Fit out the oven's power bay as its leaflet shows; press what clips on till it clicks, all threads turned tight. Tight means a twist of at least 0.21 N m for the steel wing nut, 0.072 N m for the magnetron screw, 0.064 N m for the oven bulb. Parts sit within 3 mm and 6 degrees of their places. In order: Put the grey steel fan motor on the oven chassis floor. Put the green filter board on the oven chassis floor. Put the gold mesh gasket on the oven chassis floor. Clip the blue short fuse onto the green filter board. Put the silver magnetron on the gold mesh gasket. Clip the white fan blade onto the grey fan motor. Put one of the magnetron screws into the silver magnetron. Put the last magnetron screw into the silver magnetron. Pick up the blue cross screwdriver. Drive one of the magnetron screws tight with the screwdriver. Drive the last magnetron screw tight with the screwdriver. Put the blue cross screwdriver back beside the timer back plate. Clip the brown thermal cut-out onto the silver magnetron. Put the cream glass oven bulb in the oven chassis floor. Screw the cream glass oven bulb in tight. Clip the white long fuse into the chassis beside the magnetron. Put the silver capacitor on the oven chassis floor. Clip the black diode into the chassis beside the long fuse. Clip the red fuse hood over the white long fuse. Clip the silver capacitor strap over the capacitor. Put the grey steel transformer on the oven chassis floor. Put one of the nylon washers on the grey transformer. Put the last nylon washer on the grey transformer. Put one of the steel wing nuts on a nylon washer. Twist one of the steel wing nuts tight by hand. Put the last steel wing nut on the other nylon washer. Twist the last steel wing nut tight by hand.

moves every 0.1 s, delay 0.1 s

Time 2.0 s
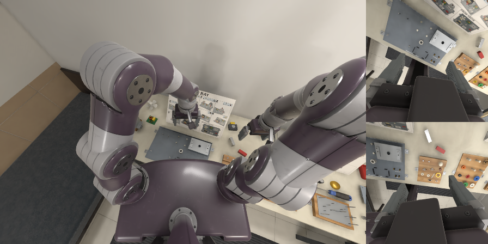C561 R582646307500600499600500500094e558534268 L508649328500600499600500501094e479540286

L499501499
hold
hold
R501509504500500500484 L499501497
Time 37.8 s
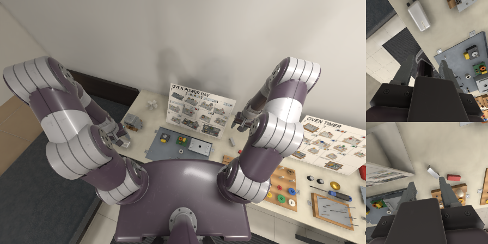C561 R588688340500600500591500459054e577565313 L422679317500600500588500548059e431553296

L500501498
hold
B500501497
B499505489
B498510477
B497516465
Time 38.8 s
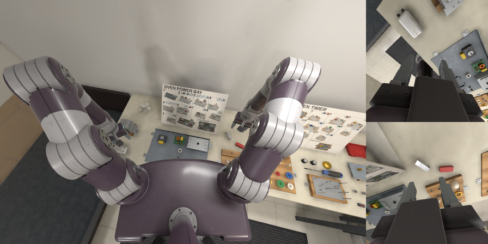C561 R588688340500600500591500459054e577565313 L422679317500600500588500548059e431553296

B495533425
B495534423
B495534423
B495534425
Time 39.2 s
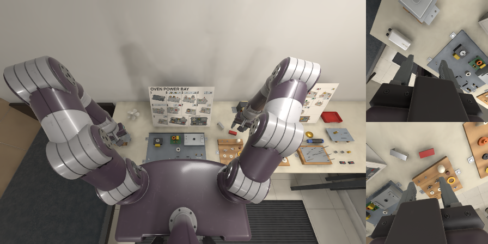C561 R588688340500600500591500459054e577565313 L422679317500600500588500548059e431553296

B495532429
B496528436
B496525444
B496521454
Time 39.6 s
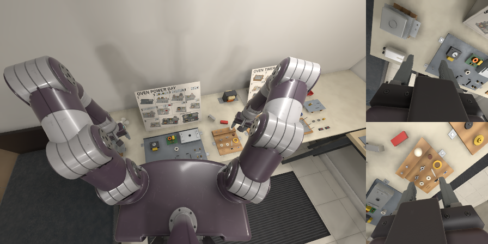C561 R588688340500600500591500459054e578565313 L422679317500600500588500548059e432554297

B497516464
B498510476
B499505488
hold
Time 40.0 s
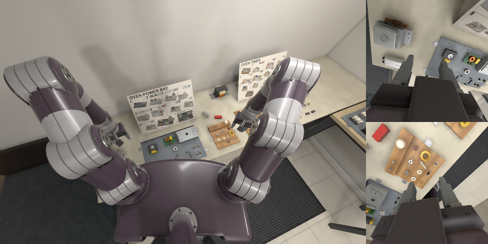C561 R588688340500600500591500459054e578565313 L422679317500600500588500548059e432553296

hold
hold
hold
hold
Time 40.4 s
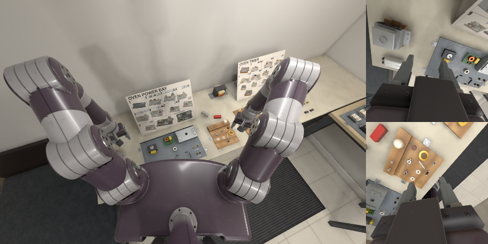C561 R588688340500600500591500459054e577565313 L422679317500600500588500548059e431553296

R501509502
R503520507
R504531511
R506536514
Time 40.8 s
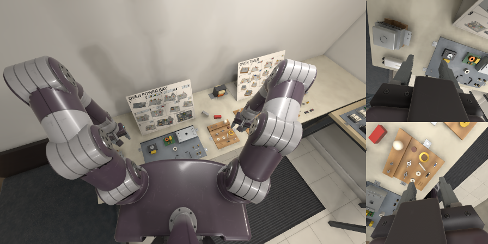C561 R589692342500600500591500459054e579569315 L422679317500600500588500548059e432553296

R506537515 L500501498
R505534514
R504527510
R502519506
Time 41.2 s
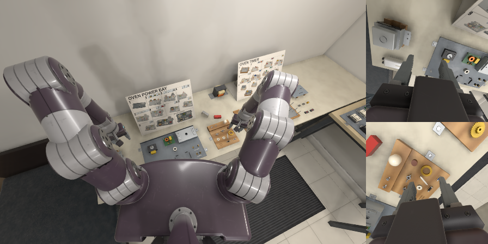C561 R591707348500600499591500459054e581584322 L422679317500600500588500548059e431553296

R501509502
R500503500
hold
hold
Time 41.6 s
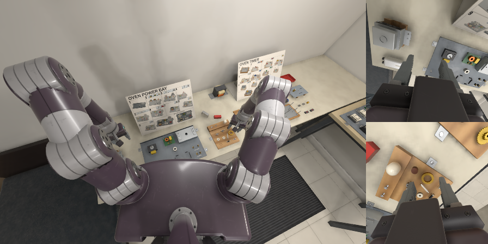C561 R592712351500600500591500459054e581590324 L422679317500600500588500548059e431553296

hold
R500507497
R500514496
R499518496
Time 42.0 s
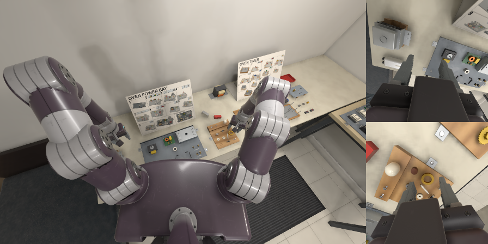C561 R592714351500600500591500459054e582591324 L422679317500600500588500548059e432553296

R499518497
R500516498
R500513498
R499510498
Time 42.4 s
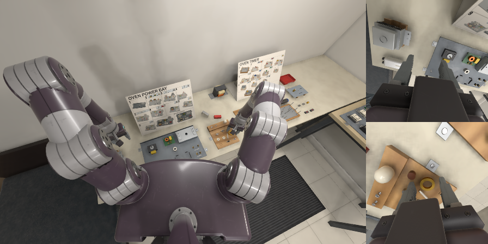C561 R592722350500600500591500459054e582597325 L422679317500600500588500548059e431553296

R499507498
R500504498
hold
hold
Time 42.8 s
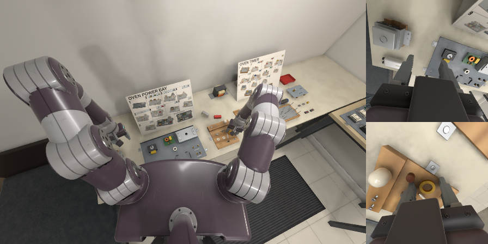C561 R592724350500600500591500459054e582600326 L422679317500600500588500548059e431553296

R499500499500499500460
R499500499500499500460
R500501498500500500464
hold
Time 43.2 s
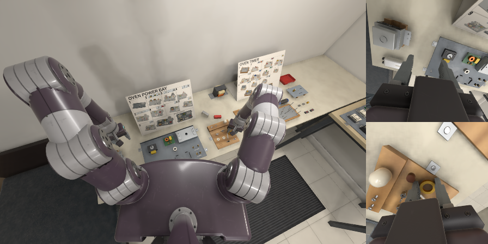C561 R592724350500600500592500460035e582601326 L422679317500600500588500548059e431553296

R500500498
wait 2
R499489499
R498477499
R493468498
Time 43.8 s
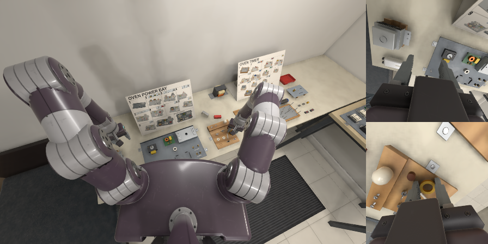C561 R591721350500600500591500460035e582599325 L422679317500600500588500548059e431553296

R485464497
R469472496
R455484495
R447493495
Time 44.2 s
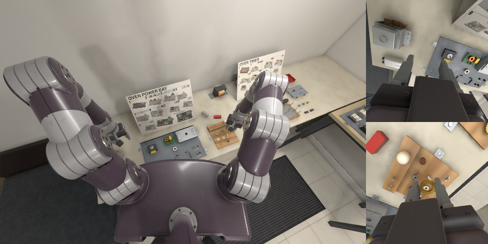C561 R579707350501600500591499460035e572583325 L422679317500600500588500548059e431553296

R445497495
R446499494
R446500494
R445500494
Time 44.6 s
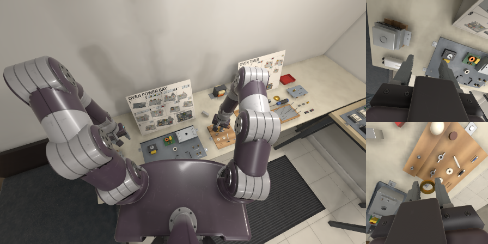C561 R559706348501600500591499460035e560581326 L422679317500600500588500548059e432553296

R445500494
R446500494
R446500494
R445500495
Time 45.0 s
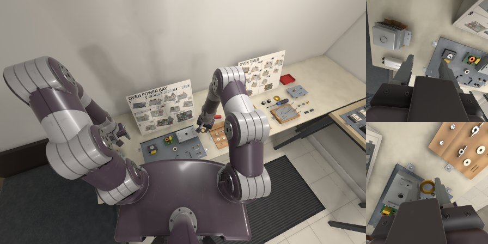C561 R536706346501600500591499460035e541581325 L422679317500600500588500548059e432553296

R447502495
R454509494
R463515495
R478519497
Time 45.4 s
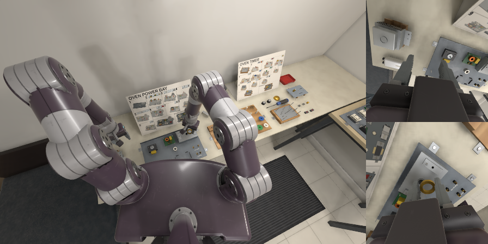C561 R515708345501600500592499460035e525583322 L422679317500600500588500548059e432553296

R493519498
R500513498
hold
R501501498
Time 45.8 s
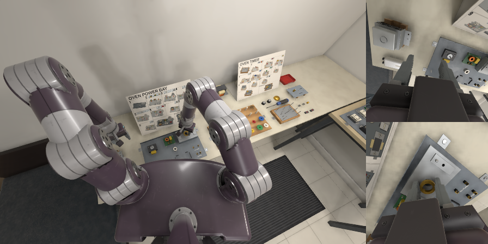C561 R511714345500600500591500460035e520590322 L422679317500600500588500548059e432553296

hold
hold
hold
hold
hold
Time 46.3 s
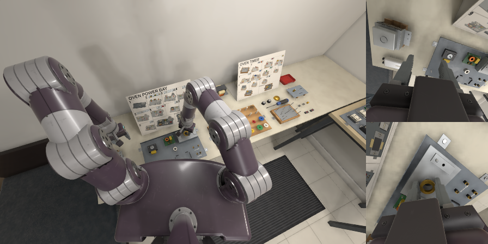C561 R511714345500600500592500460035e520590322 L422679317500600500588500548059e432553296

hold
R502500499
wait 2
R502501498
hold
R501501498
R501502499
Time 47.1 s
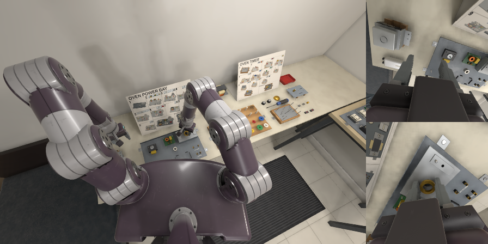C561 R512714345500600500592500460035e520590322 L422679317500600500588500548059e432553296

R502504500
R502505500
R502506499
R501506499
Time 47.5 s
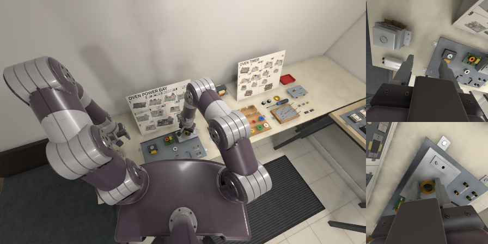C561 R512715346500600500592500460035e521591323 L422679317500600500588500548059e432553296

R501505499
R501503498
R501500498
hold
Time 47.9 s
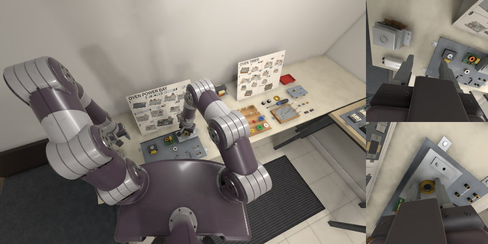C561 R512717346500600500592500460035e520593323 L422679317500600500588500548059e432553296

hold
hold
L501500497
hold
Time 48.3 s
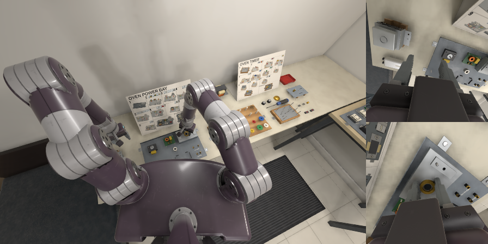C561 R512717346500600500592500460035e520592323 L422679317500600500588500548059e432553296

R501500498500500500513
hold
hold
R502501499
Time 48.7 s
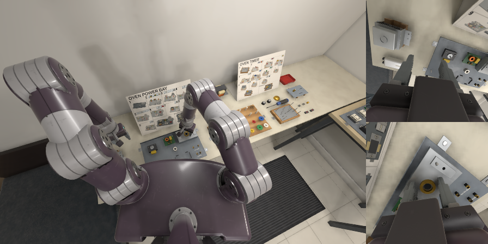C561 R512716346500600500592500460048e520592323 L422679317500600500588500548059e432553296

hold
hold
R501496498
R501486498
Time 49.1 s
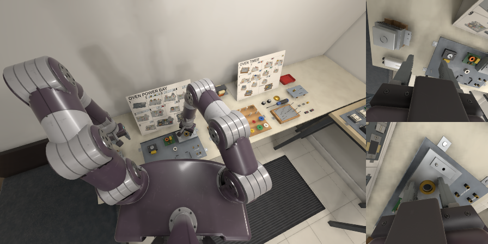C561 R512716346500600500592500460048e521592323 L422679317500600500588500548059e432553296

R506478498
R517476497500498500500
R530481495500494500500
R543490494500489499500
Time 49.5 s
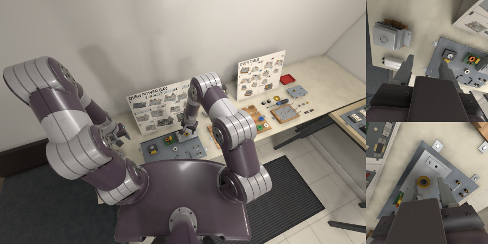C561 R517707345500600500593500462048e524584322 L422679317500600500588500548059e432553296

R550498494500486499490
R553502493500486500500
R553503493500486500500
R553503492500487499500
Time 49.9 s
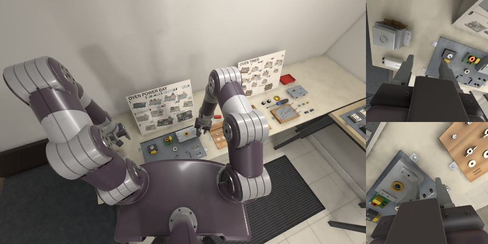C561 R537706343499600500598501481038e538580324 L422679317500600500588500548059e432553296

R553503492500487499500
R553503492500487499500
R552503493500487500500
R553503493500487500500
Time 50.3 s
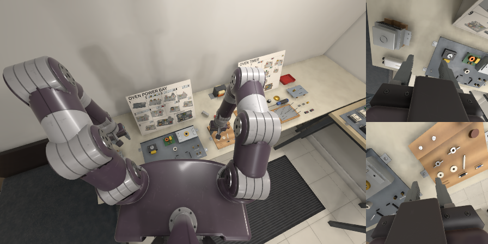C561 R560707340500600500600500501038e556580325 L422679317500600500588500548059e432553296

R552503493500486500500
R552503492500485500500
R549504493501486500500
R545506494501489500500
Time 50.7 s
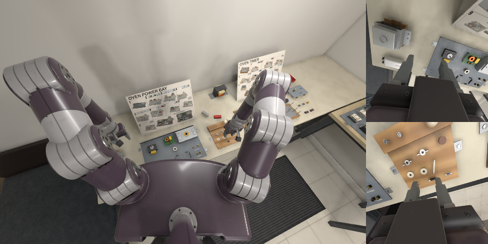C561 R582707338500600500598500522038e575581321 L422679317500600500588500548059e431553296

R537508494500491499500
R525510495500493499500
R515510497
hold
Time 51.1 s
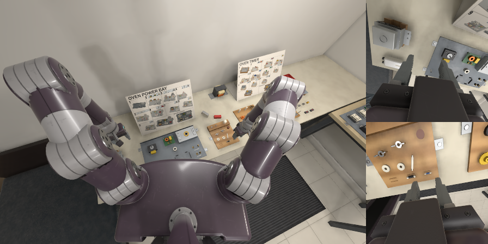C561 R595711336500600500594500533038e586585318 L422679317500600500588500548059e431553296

R501501498501499500500
hold
R500501498500500500500
R500501499
